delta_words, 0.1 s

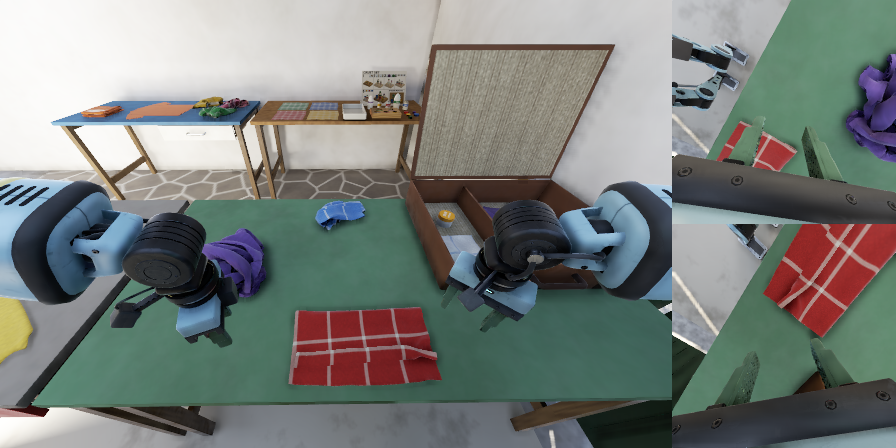R 249 413 211, -1 100 -1, -77 0 63, 62. L -207 415 186, 0 100 -1, -35 0 94, 46. Base. Head 0 41. Camera 1376, 0 66 75, 100 0 0

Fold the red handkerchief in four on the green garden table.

R left 4 down 4 away 3 cw 3 close 6 L right 9 down 4 away 4 cw 1 close 4 B500500500 E500500
